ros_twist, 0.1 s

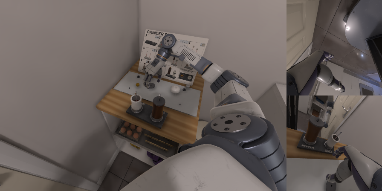R 486 -399 970, -1 1 -100, 1 100 1, 67, tips 15 6 125, 24 88 125, 7 88 125, -10 40 66, -22 39 60. L 118 216 583, -98 3 -21, -20 -46 87, 96, tips 15 12 123, 21 -106 124, 4 -106 125, -13 -107 122, -28 -104 102. Base. Head -37 47. Camera 114 -48 1412, 55 -41 -73, -60 -80 0

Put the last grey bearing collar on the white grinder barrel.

right_twist: {linear: {x: 0.157, y: -0.108, z: -0.134}, angular: {x: 0.01, y: 0.01, z: -0.28}}
right_gripper: {position: 0.067}
right_thumb: {thumb_x: 0.000, thumb_y: 0.000, thumb_z: 0.000}
right_index: {index_x: 0.000, index_y: 0.000, index_z: 0.000}
right_middle: {middle_x: 0.000, middle_y: 0.000, middle_z: 0.000}
right_ring: {ring_x: 0.000, ring_y: 0.000, ring_z: 0.000}
right_little: {little_x: 0.000, little_y: 0.000, little_z: 0.000}
left_twist: {linear: {x: 0.000, y: 0.000, z: 0.000}, angular: {x: 0.00, y: 0.00, z: 0.00}}
left_gripper: {position: 0.096}
left_thumb: {thumb_x: 0.000, thumb_y: 0.000, thumb_z: 0.000}
left_index: {index_x: 0.000, index_y: 0.000, index_z: 0.000}
left_middle: {middle_x: 0.000, middle_y: 0.000, middle_z: 0.000}
left_ring: {ring_x: 0.000, ring_y: 0.000, ring_z: 0.000}
left_little: {little_x: 0.000, little_y: 0.000, little_z: 0.000}
cmd_vel: {linear: {x: 0.000, y: 0.000}, angular: {z: 0.00}}
head: {pan: 0.00, tilt: 0.00}
